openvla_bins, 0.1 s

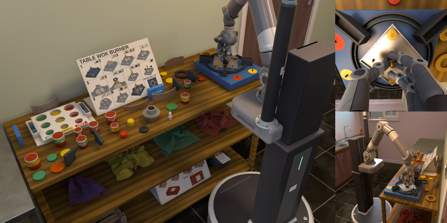R 353 -324 1926, 3 80 60, -50 -51 70, 15, tips 0 -17 174, 30 1 173, 0 22 178, -30 1 173. Base. Camera 1010, -4 -80 -60

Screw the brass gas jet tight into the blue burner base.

128 128 128 129 159 152 1 128 128 128 128 128 128 128 128 128 128 128 128 128 128 128
